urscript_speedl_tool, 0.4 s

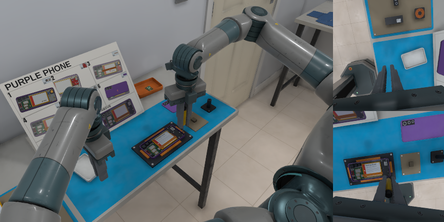R 62 618 643, 0 100 0, 89 0 45, 14. L -184 606 422, 0 100 0, -69 0 73, 13. Base. Camera 1545, 0 66 75, 100 0 0

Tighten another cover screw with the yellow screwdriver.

speedl(in_tool([-0.001, 0.001, 0.000, 0.00, -0.01, 2.14]), a=5) # right
rq_move(255) # right
speedl(in_tool([0.000, 0.000, 0.000, 0.00, 0.00, 0.00]), a=5) # left
rq_move(230) # left
set_base([0.000, 0.000, 0.000])
